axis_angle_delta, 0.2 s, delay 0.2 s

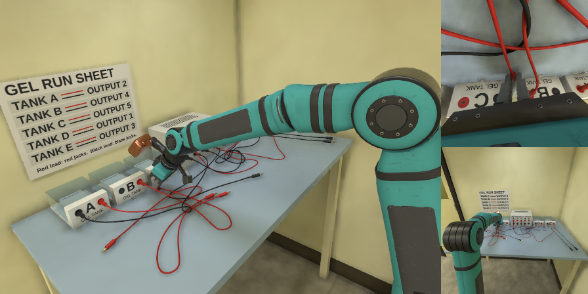R 868 -89 22, 58 5 -81, -9 100 0, 11. Camera 258 506 505, 46 -80 -40, -88 -47 -7

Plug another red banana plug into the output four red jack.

position: -1.6 -4.0 7.4; rotation: -0.09 -0.30 -0.95 2.1; gripper: 0.0
